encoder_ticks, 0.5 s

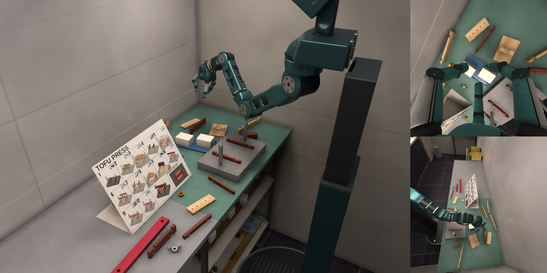R joints 31 45 90 25 -83 151, 621 -261 270, 29 -9 -95, -96 -8 -28, 45, tips 0 -31 153, 27 15 152, -27 16 152. Torso joints 734. Base. Camera -165 1155 1001, 41 -75 -53, -88 -47 -1
2402,2557,3075,2331,1105,3770,45,0,-31,153,27,15,152,-27,16,152,734,0,0,2048

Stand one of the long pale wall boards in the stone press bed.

2525,2512,3035,2361,1097,3722,45,0,-31,153,27,15,152,-27,15,152,734,0,0,2048
